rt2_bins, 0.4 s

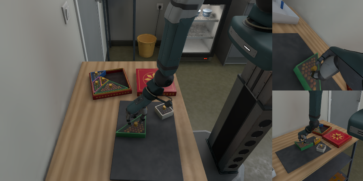R 557 167 899, 1 7 -100, 98 20 2, 15, tips 15 26 124, 15 68 126, 7 43 74. Base. Camera 604 692 1564, -6 -74 -67, -100 7 2

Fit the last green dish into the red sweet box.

0 128 129 128 96 120 174 216 128 128 128 128 128 128 128 128 128 128 128 128
